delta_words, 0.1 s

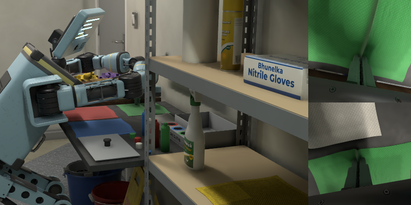R -23 561 2285, 0 100 1, -94 0 -35, 3. L -83 561 2468, 0 100 1, -94 0 -35, 3. Base. Camera 576, 0 22 98, 100 -1 0

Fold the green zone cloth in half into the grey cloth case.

R up 10 close 3 L up 10 tipaway 0 close 3 B500500500
